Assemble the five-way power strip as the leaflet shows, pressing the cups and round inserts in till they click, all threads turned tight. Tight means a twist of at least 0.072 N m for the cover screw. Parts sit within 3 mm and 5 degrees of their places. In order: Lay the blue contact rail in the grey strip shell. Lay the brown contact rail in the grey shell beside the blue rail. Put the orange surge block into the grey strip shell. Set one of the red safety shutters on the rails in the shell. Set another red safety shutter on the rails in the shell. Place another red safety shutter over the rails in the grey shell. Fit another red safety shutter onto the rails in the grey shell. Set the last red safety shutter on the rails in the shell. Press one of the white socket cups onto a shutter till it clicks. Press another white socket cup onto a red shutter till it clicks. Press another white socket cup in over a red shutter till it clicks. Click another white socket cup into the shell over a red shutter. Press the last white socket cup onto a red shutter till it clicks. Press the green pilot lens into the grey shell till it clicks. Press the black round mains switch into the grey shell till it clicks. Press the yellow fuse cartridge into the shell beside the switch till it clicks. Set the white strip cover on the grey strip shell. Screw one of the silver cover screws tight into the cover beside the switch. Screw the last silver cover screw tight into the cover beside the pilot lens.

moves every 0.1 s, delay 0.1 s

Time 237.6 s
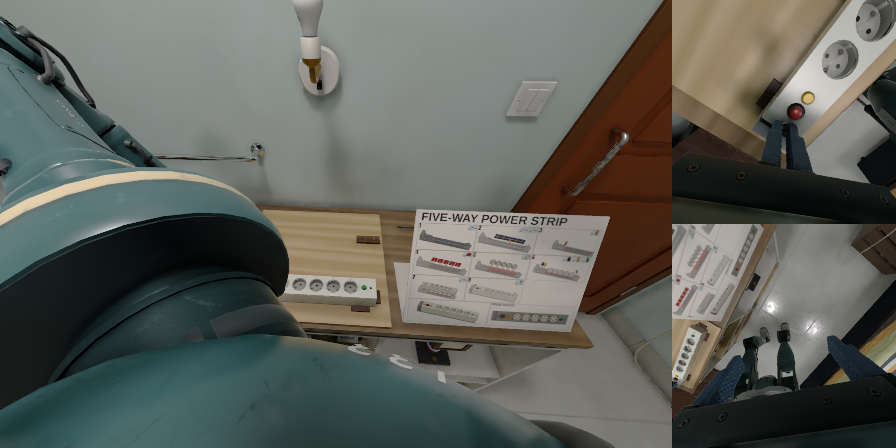C545 R594543248500600499568499427110e609501176 L439634330501600500525500403008e410510320 E547545

L501500504500561500500
L502500503501560500500
L502500502501552500510
L500500501500511500507
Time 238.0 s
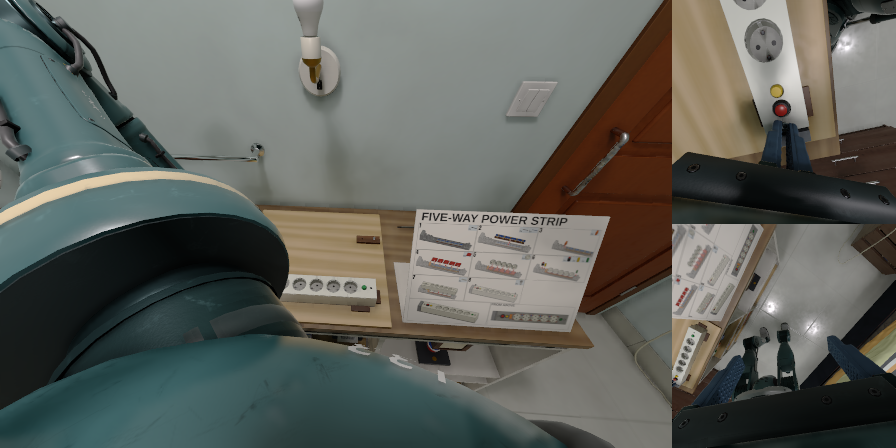C545 R594543248500600499568499427110e609501176 L439634331500600500441500420008e416507326 E547545

L499500499500466500500
L498500498500443500500
L499500496500439500500
L499500496500439500500
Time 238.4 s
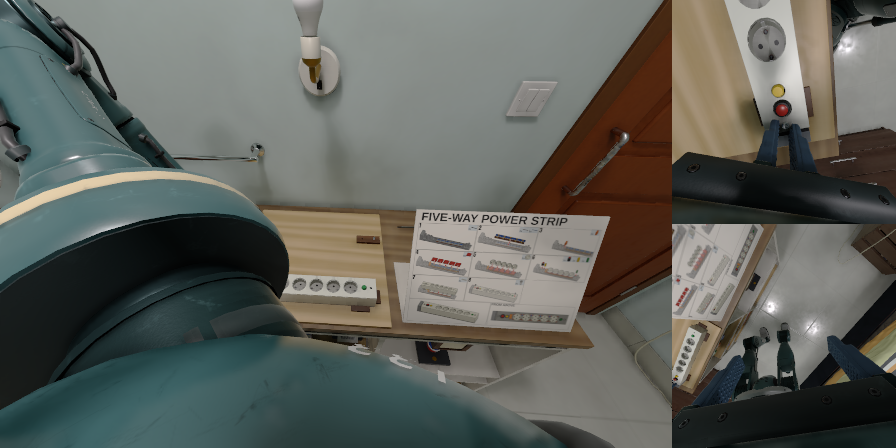C545 R594543248500600499568499427110e609501176 L439634331501600500462500407015e414508324 E547545

L500500496500440500500
L501500497500440500500
L501500497500448500485e488508489
L500500499500489500500
